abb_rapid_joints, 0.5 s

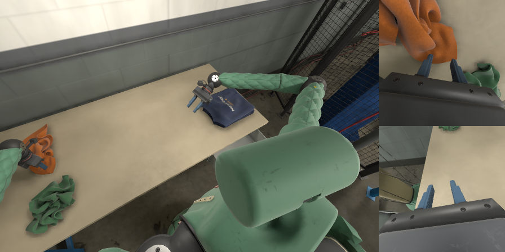R joints 79 74 -92 119 134 -54 -75, 606 -254 1057, -12 81 -58, 99 15 0, 40. L joints 68 60 -82 77 81 -76 -35, 832 586 854, 0 0 -100, -79 -62 0, 43. Torso joints 751. Base. Camera 118 198 1828, 42 -39 -82, -58 -81 9
T_ROB_R: MoveAbsJ [79.4,73.7,-91.7,119.1,134.1,-54.2,-74.6], vmax, fine, tool0;
T_ROB_R: g_MoveTo 40.2;
T_ROB_L: MoveAbsJ [67.7,60.3,-82.1,77.3,81.4,-76.0,-34.6], vmax, fine, tool0;
T_ROB_L: g_MoveTo 43.5;
Set_torso [750.6];
Set_base [0.0,0.0,0.0];

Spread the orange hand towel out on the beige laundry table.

T_ROB_L: MoveAbsJ [67.3,61.2,-81.6,78.8,81.2,-76.3,-17.8], vmax, fine, tool0;
